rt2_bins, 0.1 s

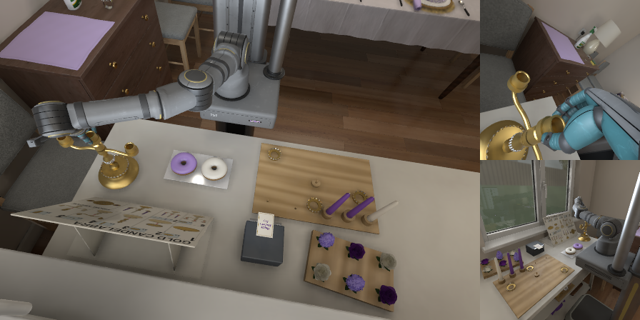R 414 -358 1004, 0 0 -100, -89 -46 0, 25, tips 15 20 105, 18 57 106, 3 57 105. Base. Camera 775 109 1597, -52 -3 -86, -15 99 5

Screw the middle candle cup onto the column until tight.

0 128 128 128 128 128 147 166 128 127 128 128 129 128 128 129 128 128 128 128
